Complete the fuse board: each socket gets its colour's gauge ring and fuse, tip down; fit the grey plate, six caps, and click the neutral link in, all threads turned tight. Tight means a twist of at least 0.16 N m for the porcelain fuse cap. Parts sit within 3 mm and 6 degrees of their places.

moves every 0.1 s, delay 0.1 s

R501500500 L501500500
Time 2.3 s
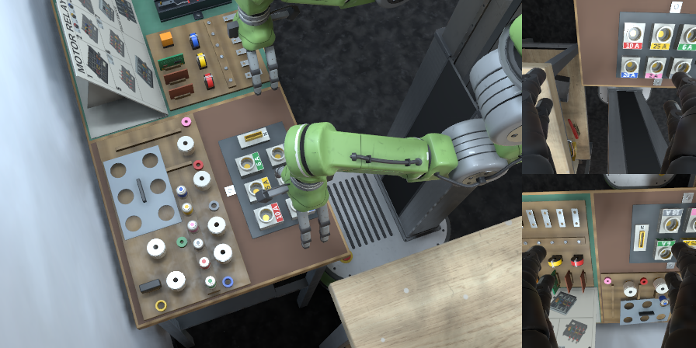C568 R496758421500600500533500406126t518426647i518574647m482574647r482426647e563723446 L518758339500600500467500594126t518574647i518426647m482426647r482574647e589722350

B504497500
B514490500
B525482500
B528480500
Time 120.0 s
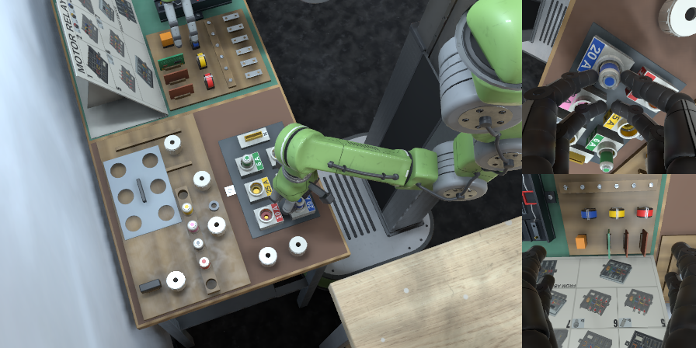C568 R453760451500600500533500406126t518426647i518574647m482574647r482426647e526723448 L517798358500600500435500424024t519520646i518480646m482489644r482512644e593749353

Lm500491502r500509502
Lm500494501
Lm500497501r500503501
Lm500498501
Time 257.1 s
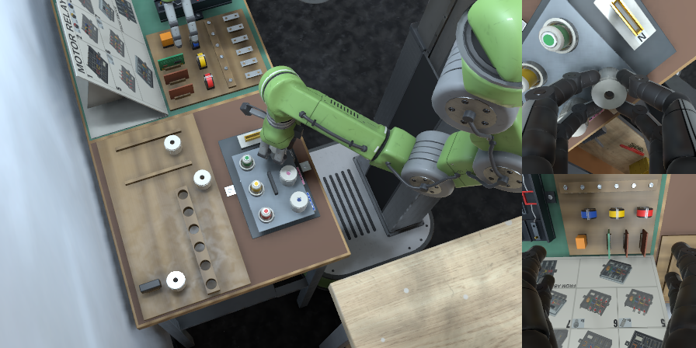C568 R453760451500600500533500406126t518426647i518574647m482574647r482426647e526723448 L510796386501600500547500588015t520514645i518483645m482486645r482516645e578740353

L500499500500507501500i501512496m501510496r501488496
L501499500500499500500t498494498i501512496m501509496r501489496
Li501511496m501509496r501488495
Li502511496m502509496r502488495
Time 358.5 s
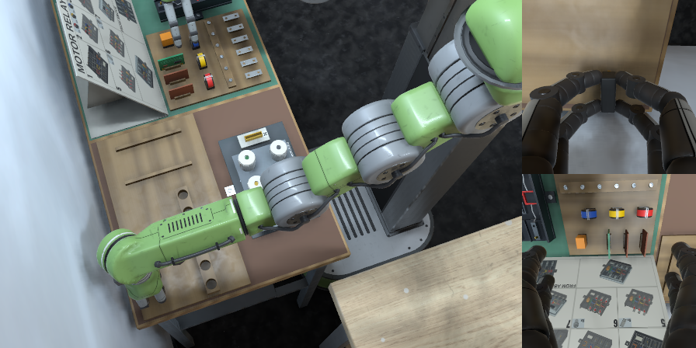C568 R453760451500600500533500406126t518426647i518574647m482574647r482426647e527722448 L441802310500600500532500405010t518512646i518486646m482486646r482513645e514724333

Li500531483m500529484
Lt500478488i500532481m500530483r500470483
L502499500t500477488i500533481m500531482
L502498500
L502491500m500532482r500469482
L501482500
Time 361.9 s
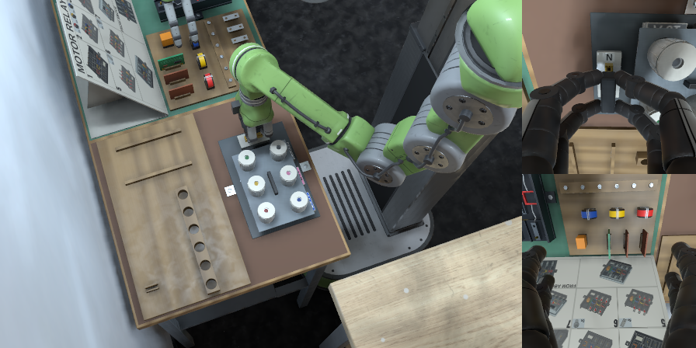C568 R453760451500600500533500406126t518426647i518574647m482574647r482426647e526722448 L496795399500600500532500405009t518512646i518486646m482487645r482512645e561752362

L500500499
L500500498
hold
hold
hold
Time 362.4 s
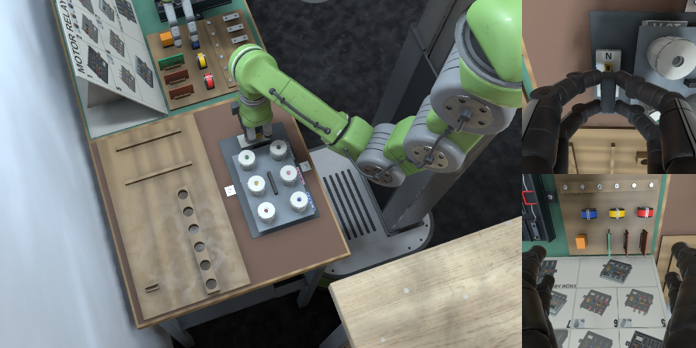C568 R453760451500600500533500406126t518426647i518574647m482574647r482426647e526722448 L495795398500600500532500405009t518512646i518486646m482487645r482512645e561752362

L501504500
L501508500500499500500
L501509500
L501508499
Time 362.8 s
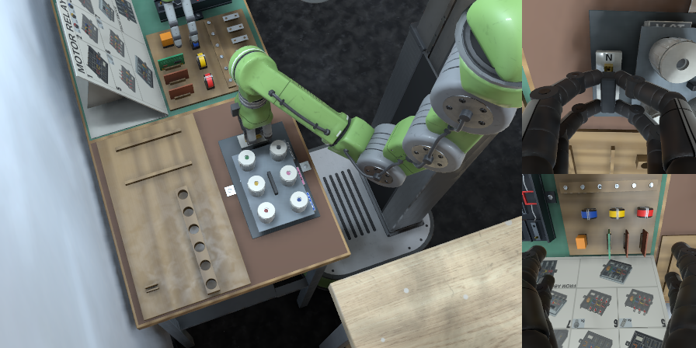C568 R453760451500600500533500406126t518426647i518574647m482574647r482426647e526722448 L495798398500600500533500406009t518512646i518486646m482487645r482512645e561752362

L501506499
L501507498i500534480
hold
hold
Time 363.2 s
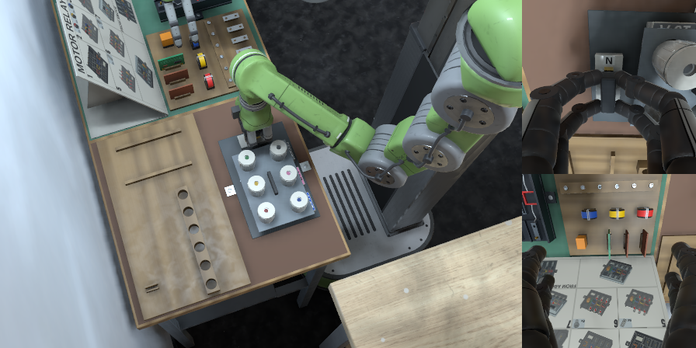C568 R453760451500600500533500406126t518426647i518574647m482574647r482426647e526723448 L496800398500600500533500406009t518512646i518486646m482487645r482512645e562753362

hold
hold
L501501499
L501504499
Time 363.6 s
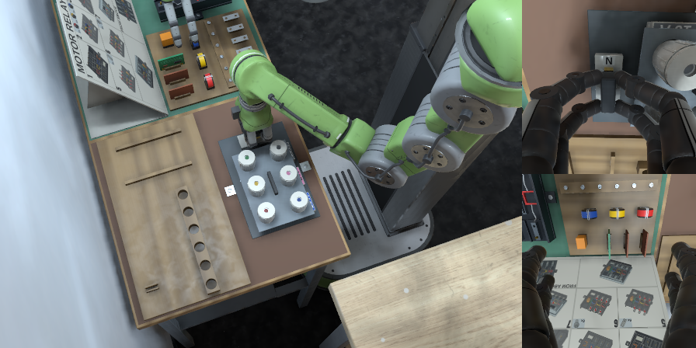C568 R453760451500600500533500406126t518426647i518574647m482574647r482426647e526722448 L496800398500600500533500406009t518512646i518486646m482487645r482512645e562753362

L501506499
L501506499
L501507499i500534479m500532482r500469482
hold
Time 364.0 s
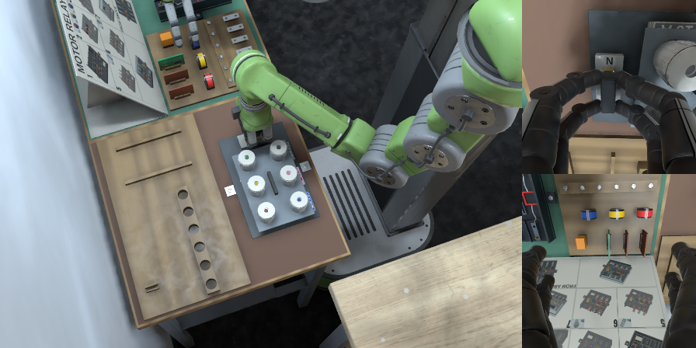C568 R453760451499600500533500406126t518426647i518574647m482574647r482426647e526723448 L496800399500600500533500406009t518512646i518487645m482487645r482512645e562753362

hold
L501507498t500475486i500534480m500533480r500467480
hold
Lm500534480r500466480
Lt500474486i500535479r500466479
hold
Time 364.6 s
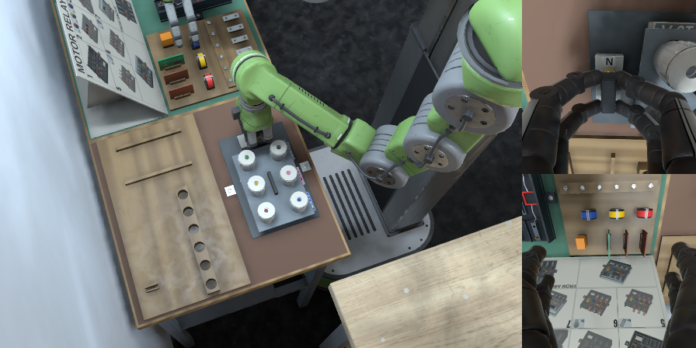C568 R453760451499600500533500406126t518426647i518574647m482574647r482426647e526723448 L496801398500600500533501406009t518512646i518487645m482487645r482512645e562753362

hold
L500500500500500500500
hold
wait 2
L501499500
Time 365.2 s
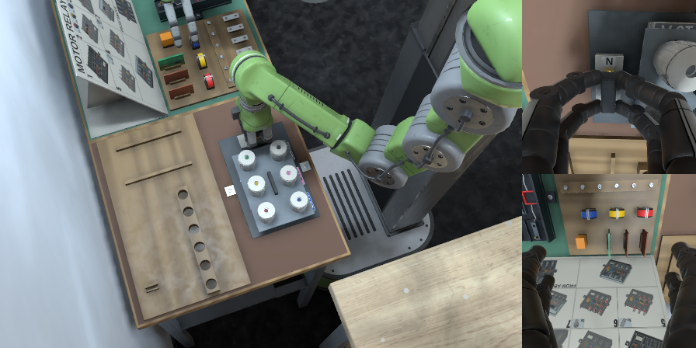C568 R453760451500600500533500406126t518426647i518574647m482574647r482426647e526722448 L496800398500600500533500406009t518512646i518487645m482487645r482512645e562753362

hold
hold
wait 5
L501503499t500478489i500530484m500529484r500471484
L501507499499500500500t500491496i500512495m500512495r500488495
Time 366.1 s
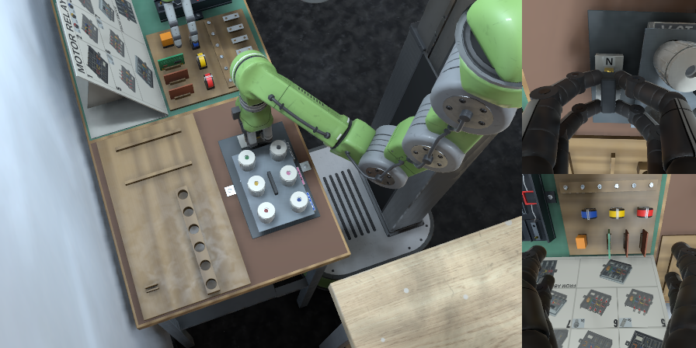C568 R453760451500600500533500406126t518426647i518574647m482574647r482426647e526722448 L496800398500600501533500406009t518512646i518487645m482487645r482512645e562753361

L501507499t500501500i500500501m500500501r500500501
Lt500501500i500499500m500499500r500501500
Lt500501500i500498500m500498500r500501500
Lt500502500i500498500m500498500r500502500
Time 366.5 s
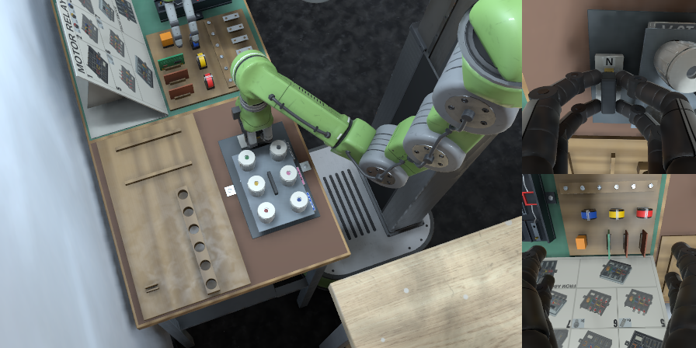C568 R453760451499600500533500406126t518426647i518574647m482574647r482426647e526723448 L496802398500600500533500406013t518514646i518484646m482485646r482514646e562753362

L501501499t500506500i500496500m500496500r500505500
Lt500507500i500495500m500494500r500506500
Lt500505500m500496500
Li500498501m500498501r500502501
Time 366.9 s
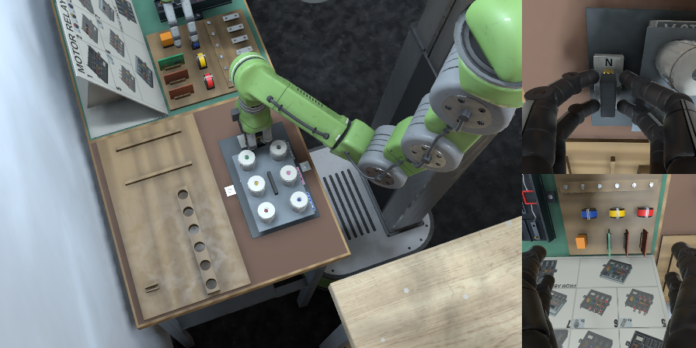C568 R453760451500600500533500406126t518426647i518574647m482574647r482426647e526722448 L496802398500600500533499406024t518520646i518480646m482480646r482519646e562753362

Lr500501501
hold
hold
hold
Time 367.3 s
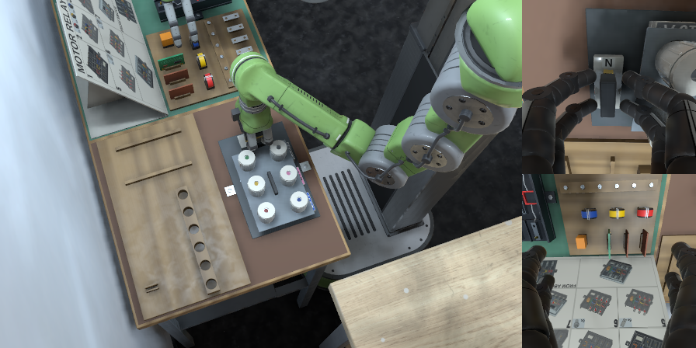C568 R453760451500600500533500406126t518426647i518574647m482574647r482426647e526722448 L495802398500600500533499406026t518521646i518479647m482479647r482521647e562753362

L501493500
L501484500t500503501i500497500m500497500r500503500
L501471500t500509501i500491500m500491500r500509500
L501464499t500509500m500491500r500509500
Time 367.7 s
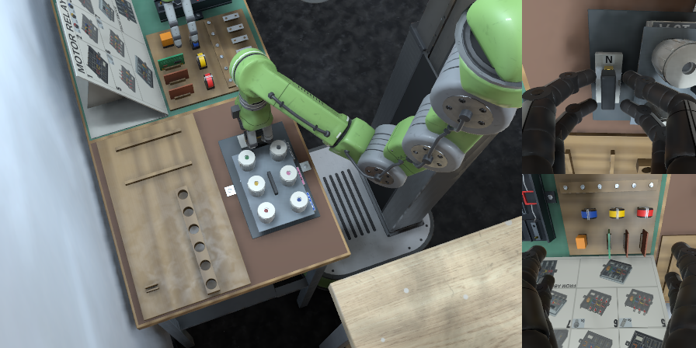C568 R453760451500600500533500406126t518426647i518574647m482574647r482426647e526722448 L495796398500600500533500406032t518524647i518476647m482476647r482524647e561752362

L502465498m500493500
L502470496
L503471494
L505470487
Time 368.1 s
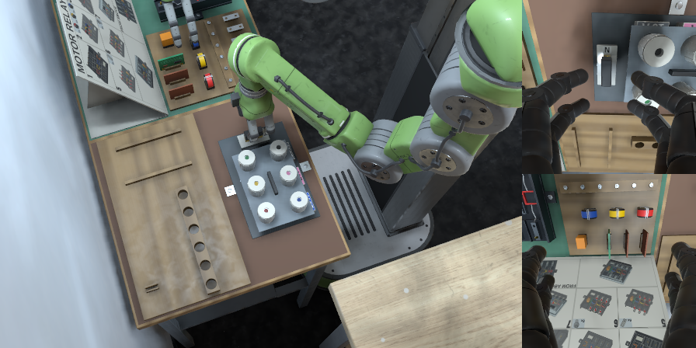C568 R453760451500600500533500406126t518426647i518574647m482574647r482426647e526722448 L496782397500600500533500406044t518530646i518470647m482470647r482530647e559747363

L508469480
L507474481
L505482486
L503491493
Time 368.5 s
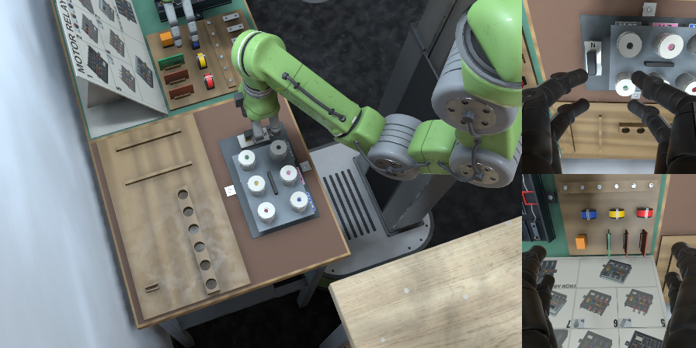C568 R453760451500600500533500406126t518426647i518574647m482574647r482426647e526722448 L499771390500600500533500406044t518530646i518470647m482470647r482530647e564737359

L501497498
hold
hold
hold
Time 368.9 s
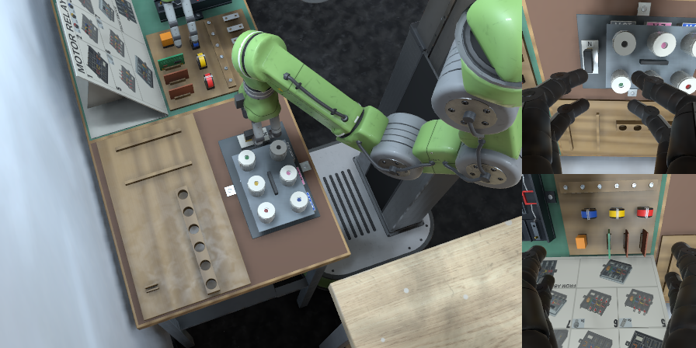C568 R453760451500600500533500406126t518426647i518574647m482574647r482426647e526722448 L498771389500600500533500406044t518530646i518470647m482470647r482530647e564736359

hold
hold
hold
hold
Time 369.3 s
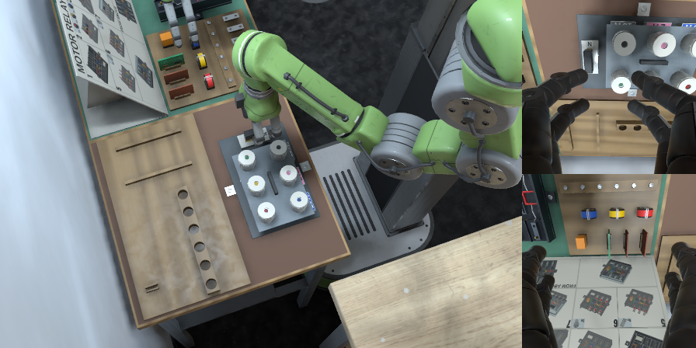C568 R453760451500600500533500406126t518426647i518574647m482574647r482426647e526722448 L499771389500600500533500406044t518530646i518470647m482470647r482530647e564736359

hold
hold
hold
hold
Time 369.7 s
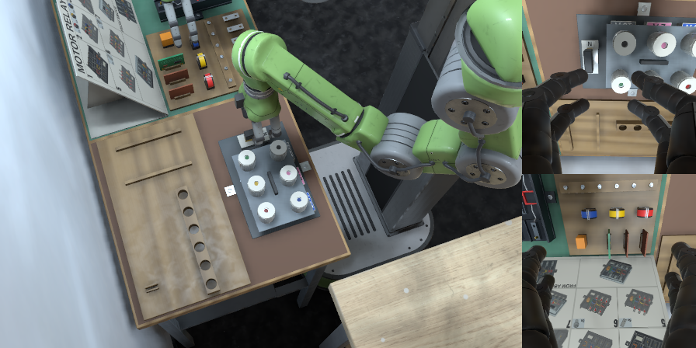C568 R453760451500600500533500406126t518426647i518574647m482574647r482426647e526722448 L498771389500600500533500406044t518530646i518470647m482470647r482530647e564736359

done
